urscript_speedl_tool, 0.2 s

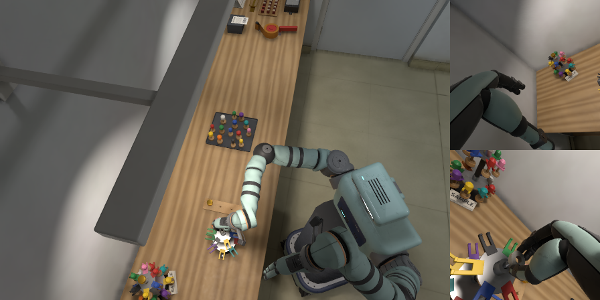R -84 1236 324, -2 100 -1, -97 -2 23, 18, tips 13 23 104, 17 54 106, 4 52 105. L 109 857 119, 0 100 0, 95 0 30, 81, tips 13 10 103, 18 -89 104, 3 -90 105. Base. Camera 1498, -5 87 49, 100 6 0

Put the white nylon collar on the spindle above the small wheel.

speedl(in_tool([0.003, -0.001, 0.025, -0.03, -0.03, 0.00]), a=5) # right
rq_move(245) # right
set_thumb([0.000, 0.000, 0.000]) # right
set_index([0.000, 0.000, 0.000]) # right
set_middle([0.000, 0.000, 0.000]) # right
speedl(in_tool([0.000, 0.000, 0.000, 0.00, 0.00, 0.00]), a=5) # left
rq_move(0) # left
set_thumb([0.000, 0.000, 0.000]) # left
set_index([0.000, 0.000, 0.000]) # left
set_middle([0.000, 0.000, 0.000]) # left
set_base([0.000, 0.000, 0.00])
